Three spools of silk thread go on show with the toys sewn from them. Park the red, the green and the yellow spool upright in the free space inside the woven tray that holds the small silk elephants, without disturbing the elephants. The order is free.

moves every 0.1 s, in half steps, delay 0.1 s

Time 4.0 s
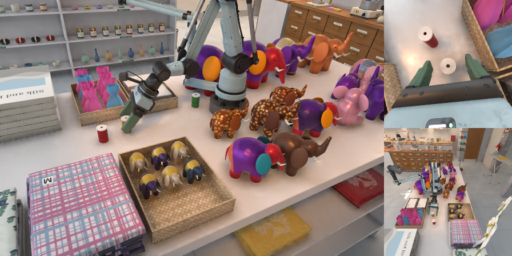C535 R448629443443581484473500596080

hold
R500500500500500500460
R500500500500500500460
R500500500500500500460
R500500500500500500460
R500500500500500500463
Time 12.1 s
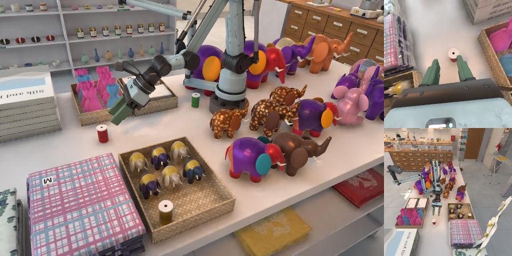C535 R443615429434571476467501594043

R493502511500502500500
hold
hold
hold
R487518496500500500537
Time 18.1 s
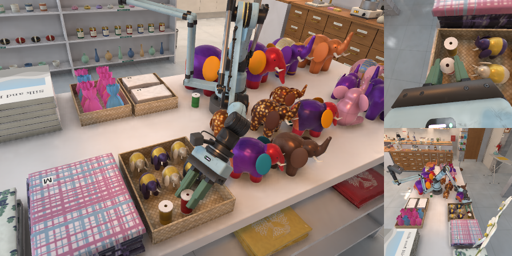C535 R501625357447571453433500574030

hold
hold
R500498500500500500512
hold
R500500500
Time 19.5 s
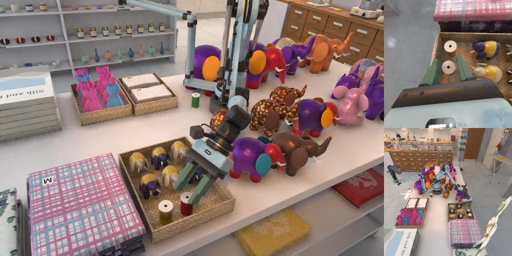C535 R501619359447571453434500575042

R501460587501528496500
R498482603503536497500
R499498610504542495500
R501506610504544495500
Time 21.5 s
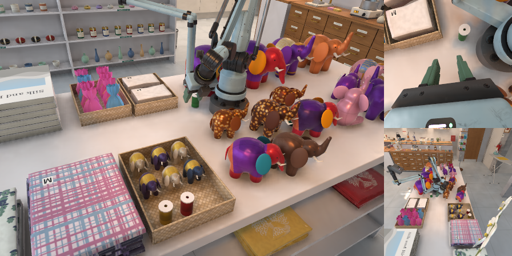C535 R506614468482585550594500534042

R509504565498560499500
R510502555498554501500
R508502546499546502500
R506502533500532500500
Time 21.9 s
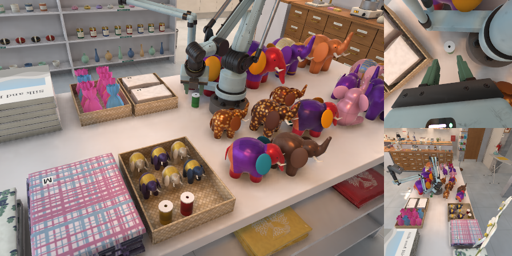C535 R509615482506586550599500488042

R502502521500522500500
R501500511500512500500
R499500504
hold
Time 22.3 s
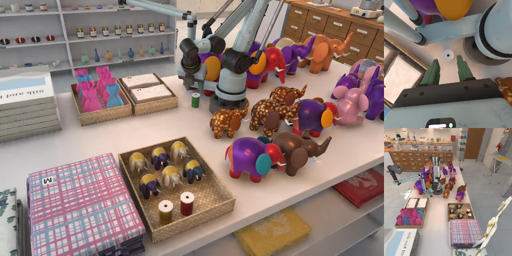C535 R509616487515587547595500470042

R500500500
hold
hold
R502518509500502500514
R505538518
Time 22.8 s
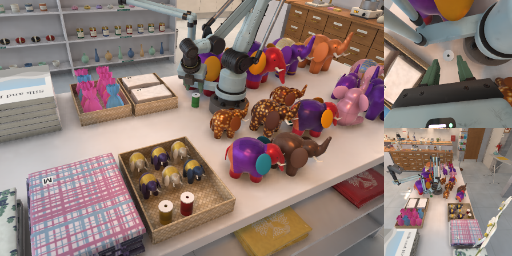C535 R509616487515587548595500470042

R506548522
R506550522
R507542521
R505530514500502500500
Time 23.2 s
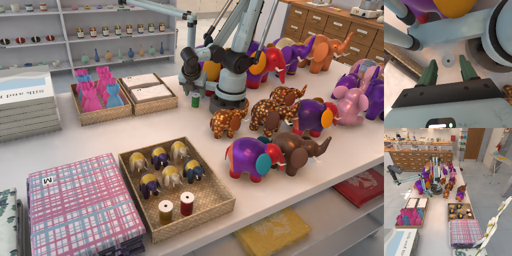C535 R511625492516587547595500469056

R502516507
hold
hold
R500500500
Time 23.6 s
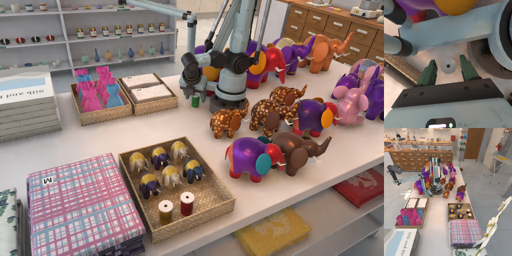C535 R511629494516587547595500468056

R500500500500500500470
hold
hold
hold
hold
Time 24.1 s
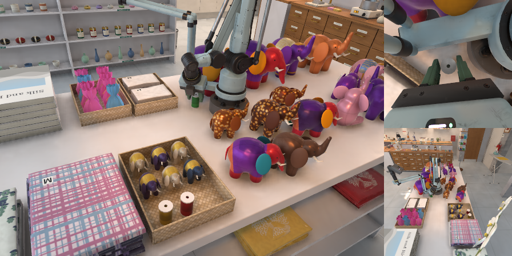C535 R511629494516587547595500468034

R500500500500500500492
R500498500
R499482496
R496464491500500500504
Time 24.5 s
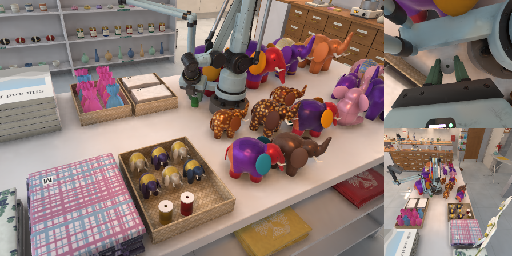C535 R511629494516587547595500468031

R495448488
R495438488
R499446489
R500460492
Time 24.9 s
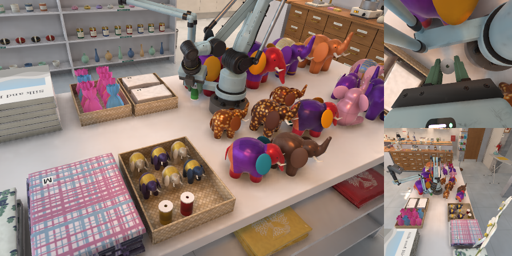C535 R510617491516587547595500468031

R499478496
R498492499
hold
hold
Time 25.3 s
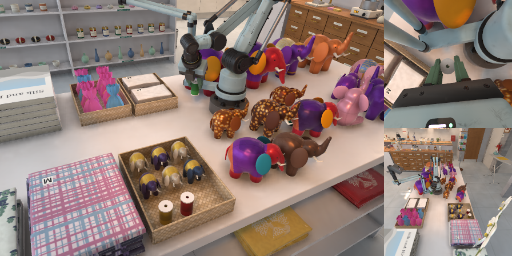C535 R510613490516587547595500468031

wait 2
R501498473495498503500
R501496444488496505500
R503496416479502507500
R504494395475510508500
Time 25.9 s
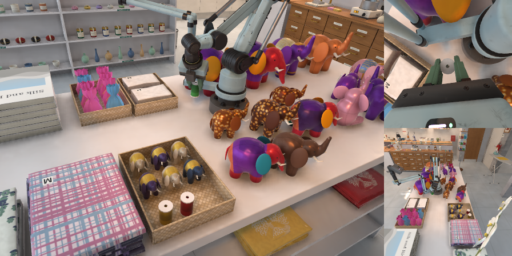C535 R510613486514588546595501469031

R505492383475524508500
R508490382477540508500
R507490384481554509500
R507490386485562510500
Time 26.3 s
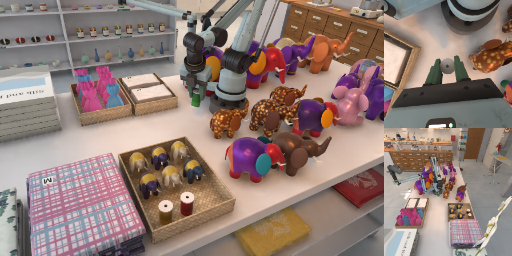C535 R511611464513595529591501458031

R506492394487568509500
R506492404492570506500
R505490408495572505500
R504492412497572503500
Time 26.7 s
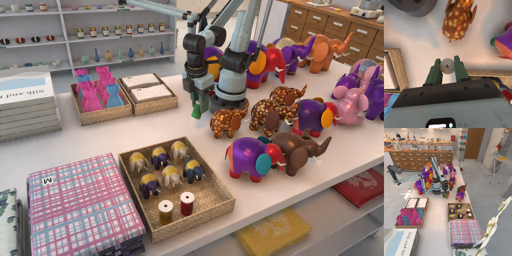C535 R513609438516598512557501418031

R504492416498572499500
R506492419499570498500
R505492421499570496500
R505492421498570493500
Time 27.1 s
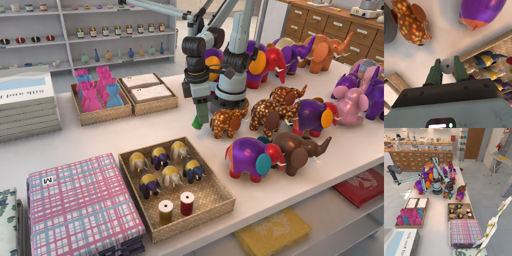C535 R514607420519598502507501400031

R503492420496568493500
R504492418494570490500
R504490416492570490500
R504490416491568489500
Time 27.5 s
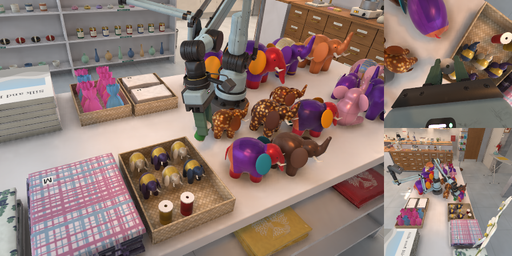C535 R515605402523597489456500410031

R503490416489568489500
R502490411485568488500
R502492409482566489500
R502502409480564490500
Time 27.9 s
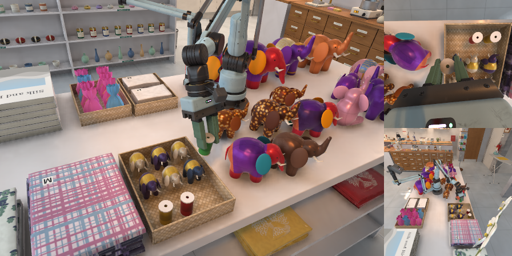C535 R516603383521593470418500443031

R499532421481552493500
R498562441487538496500
R499576466492522500500
R501578488496508501500
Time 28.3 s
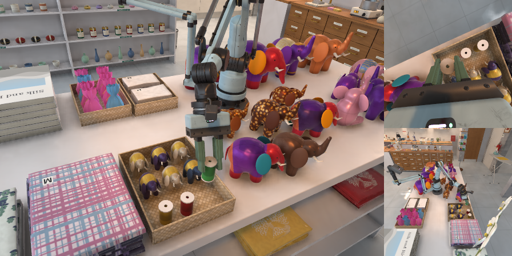C535 R516608367512588454403501476031

R501568498
R499556502
R499542502
R498528499
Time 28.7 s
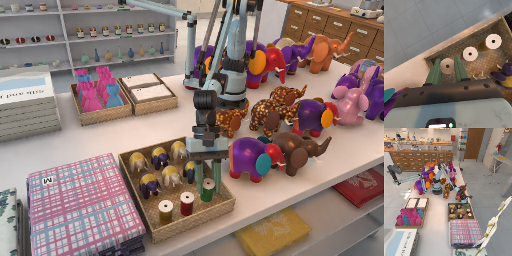C535 R516625364509586451401500483031

R498514499
hold
hold
R499500502500500500512
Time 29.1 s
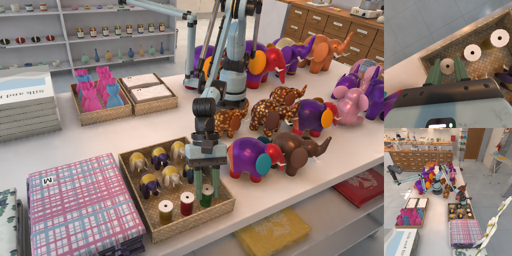C535 R516628364509586451401500483031

hold
hold
hold
hold
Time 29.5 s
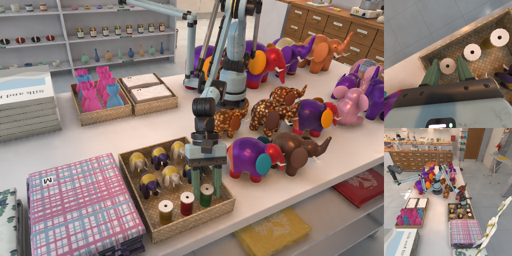C535 R516628365509586450401500483043

hold
R501490498
R501474498
R501454502
R501434504
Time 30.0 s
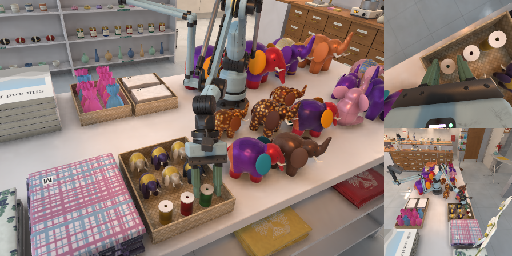C535 R516626364509586451401500483043

R505424514
R506422531
R510428540
R511440542
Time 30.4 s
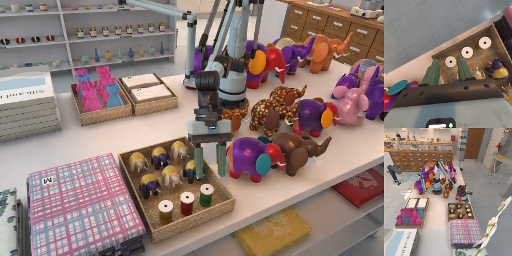C535 R517610368509587451401500483043

R511452536
R507466527
R504482516
hold
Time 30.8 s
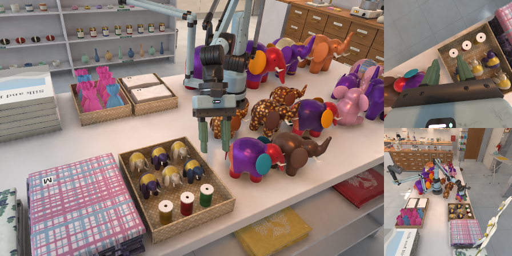C535 R519599376509586451401500483043

R499498502
R500500500
hold
hold
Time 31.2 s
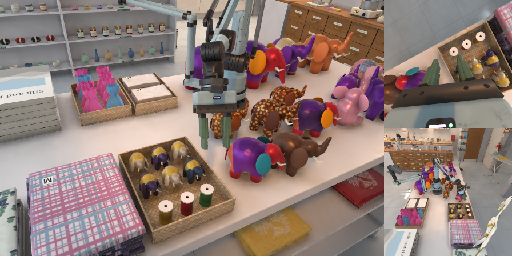C535 R519598377509586451401500483043

hold
hold
hold
hold
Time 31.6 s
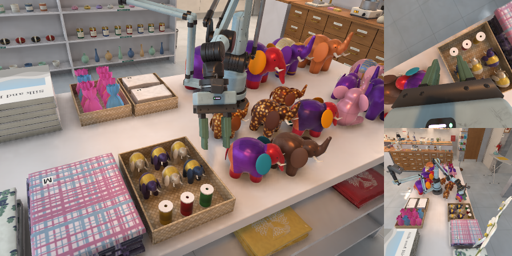C535 R519598377509586451401500483043

hold
hold
hold
hold
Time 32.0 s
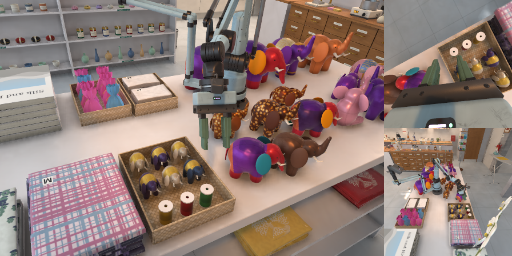C535 R519598377509586451401500483043

done
